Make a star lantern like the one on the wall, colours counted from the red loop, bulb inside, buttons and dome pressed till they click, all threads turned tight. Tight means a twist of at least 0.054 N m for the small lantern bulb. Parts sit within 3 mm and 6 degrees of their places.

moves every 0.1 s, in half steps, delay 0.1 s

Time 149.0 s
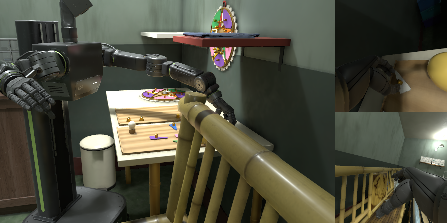C517 R434547400569569480532446422081t513490603i518589604m503590605r489590602l476588586e331555457 L557600519500600500414500551030t513482604i520439605m505440605r492466555l482467550e486547586

L492524506i500505500m500505500
L494528506t499497500i500505500m500505500
L494526504t499497500i500505500m500505500
L497522503t500497500i500505500m500505500
Lt500496500i500505500m500505500
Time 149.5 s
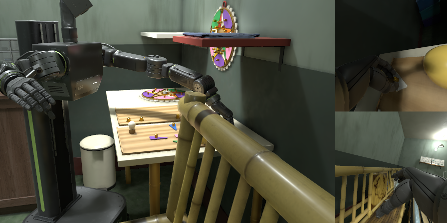C517 R434547400569569480532446422081t513490603i518589604m503590605r489590602l476588586e331555457 L556605520500600500414500551016t512476604i520447605m505448605r492466555l482467550e486549587

Lt500496500i500505500m500505500
Lt500496500i500505500m500505500
Lt500496500m500505500
Lt500496500i500499500m500505500
L497500503t500496499i499502499m500501499r500500499
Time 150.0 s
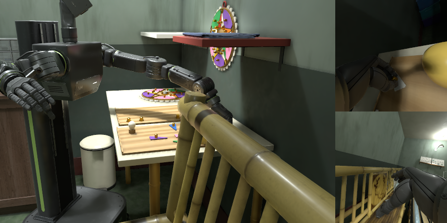C517 R434547400569569480532446422081t513490603i518589604m503590605r489590602l476588586e331555457 L556606520500600500414500551006t513472605i520452606m505456606r492466555l482467550e486550586

L497492503i499503499r500500498l501500499
L497478508t500495499i499506499m500502499r500500497l501500498
L495456526500498500500
L488440553500492500500
L478446594500486500500e530454625
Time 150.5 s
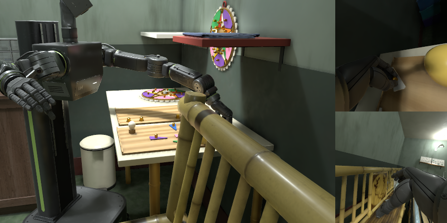C517 R434547400569569480532446422081t513490603i518589604m503590605r489590602l476588586e331555457 L556602521500600500413500550005t512472605i520453606m505456606r492466553l482467548e487548589

L469460629500480500500e521456658
Re503500499 L464478657499476502500e512464670
L459490670499472502500e496472668
L460496675499472502500
L458498674499472502500
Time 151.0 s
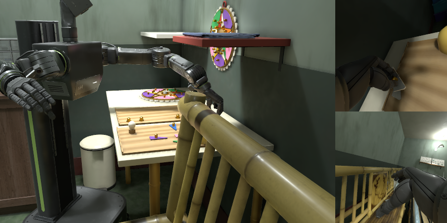C517 R434547400569569480532446422081t513490603i518589604m503590605r489590602l476588586e331555457 L550596551501600500406501535005t512472605i520454606m505456606r492466553l482467548e490540625

L459498676501472503500
L459500676501472503500t502494498i499503499m500501499r500499499l500500499
L459500676501472503500e436494634
L459500676501472503500e425494628
L459500676501470503500e418494620
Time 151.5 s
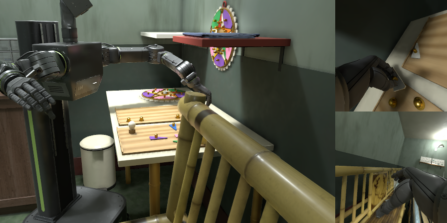C517 R434547400569569480532446422081t513490603i518589604m503590605r489590602l476588586e331555457 L543596581501600500402501519005t512472605i520453606m505456605r492465552l482467547e482539648

L459500676501470503500e410498612
L460500675499470502500e404500604
L460500675499472502500
L459500676502472501500
L459500676502472501500
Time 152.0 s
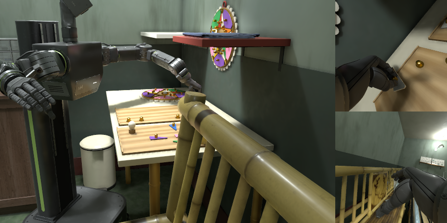C517 R434547400569569480532445422081t513490603i518589604m503590605r489590602l476588586e331555457 L535596619501600499400501497005t513472604i520453606m505456605r492465552l482467547e460539674

L459500676502472501500
L460500675501470503500
L460500675502470501500
L461498673502470501500
L461500673500472500500
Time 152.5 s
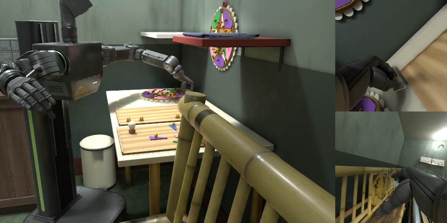C517 R434547400569569480532445423081t513490603i518589604m503590605r489590602l476588586e331555457 L528596650500600500402500479005t513472604i520453606m505456605r492465552l482467547e443539683

L461498673500472500500e416506521
L461498673500472500500e427506515
L461498673502472501500e437506512
L461500664502472501500e449504507
L464500651502474501500e465506504
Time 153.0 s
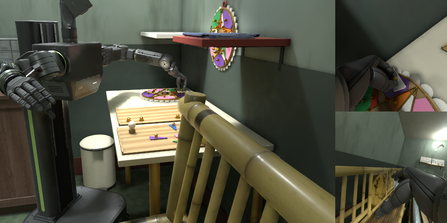C517 R434547401569569480532445423081t513490603i518589604m503590605r489590602l476588586e331555457 L520596687500600499409500460005t513472604i520453606m505456605r492465552l482467547e425540688

L472500617500480500500
L480500580501486498500
L489508545
L495514521
L497518508
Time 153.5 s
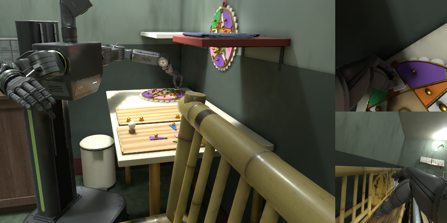C517 R434547401569569480532445423081t513490603i518589604m503590605r489590602l476588586e331555457 L516597703501600499413500451005t513472604i520453606m505456605r492465552l482467547e421541689

L499516502502500501500
L500510500
L500506500
hold
hold
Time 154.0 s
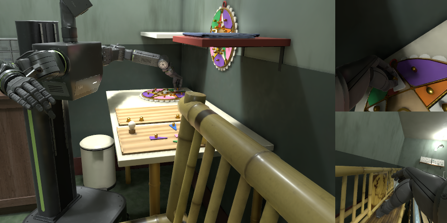C517 R434547401569569480532445423081t513490603i518589604m503590605r489590602l476588586e331555457 L516599704500600500413500451005t513472604i520453606m505456605r492465552l482467547e422541688

hold
hold
hold
L499500497
L499500496
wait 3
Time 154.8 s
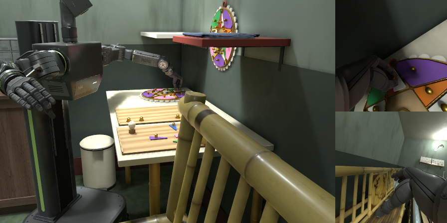C517 R434547401569569480532445423081t513490603i518589604m503590605r489590602l476588586e331555457 L516600703500600500413500451005t513472604i520453606m505456605r492465552l482467547e422541688

hold
L500506500500494500500
L500514500500490500500
L499522502500490500500
L499522502
L497520501500496500500
L498514499
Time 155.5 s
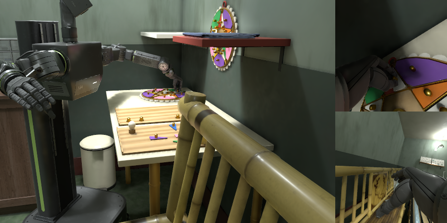C517 R434547401569569480532445423081t513490603i518589604m503590605r489590602l476588586e331555457 L516603704500600500415500447005t513472604i520453606m505456605r492465552l482467547e423541688

L498510499
hold
hold
hold
Lt501498500i500502499m500501500
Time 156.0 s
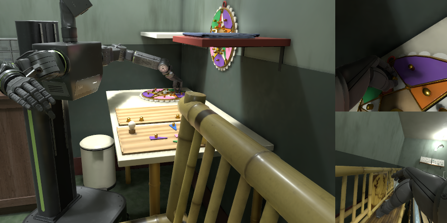C517 R434547401569569480532445423081t513490603i518589604m503590605r489590602l476588586e331555457 L516604704500600500416500446005t513471604i520453606m505455605r492465552l482467547e424541688

L500500500t501500500i500501500m500501500
Lt500501500i500499500m500499500
Lt500502500i500498500m500498500
Lt500502500i500497500m500497500
L498496499t500503500i500496500m500497500
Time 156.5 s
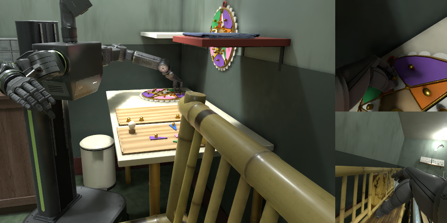C517 R434547401569569480532445423081t513490603i518589604m503590605r489590602l476588586e331555457 L516604704500600500416500446007t513473605i520452606m505454606r492465552l482467547e424541688

L498488499t500508500i500489500m500489500r500500501l500500501
L498476499t500510500i499487499m500487500r500501502
L499462491500504500500t500506500i499491499r500501503l500500501
L499454478500508500500i500497500l500500501
L498462444500520500500l500500501
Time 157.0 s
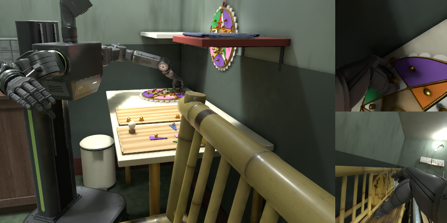C517 R434547401569569480532445423081t513490603i518589604m503590605r489590602l476588586e331555457 L516602703500600500415500447030t512482605i520439605m505441606r492466554l482467548e423541688

L499476406500532500500i500501500l500500501
L500488368500546500500r499500501l500500501e489502500
L500494343500556500500l500500501e500504500
L501496329498562499500e509504499
L499498322498564499500e522504497
